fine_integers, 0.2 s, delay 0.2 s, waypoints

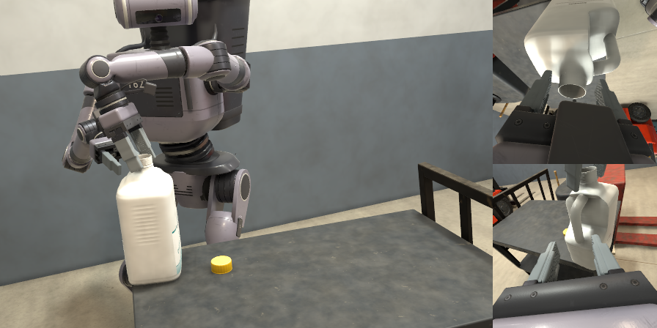R 461 139 209, 40 87 -31, 91 -42 0, 52. L 566 262 259, -9 35 -93, -96 -28 -1, 72. Camera 1406 915 536, -87 -41 -28, -41 91 -7
46128,13904,20916,-17910,-11452,-13026,5204,56586,26228,25900,-23055,17334,4140,7155

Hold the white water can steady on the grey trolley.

48892,19158,19320,-17907,-11462,-13032,5204,56375,27798,31127,-23048,17351,4125,7155
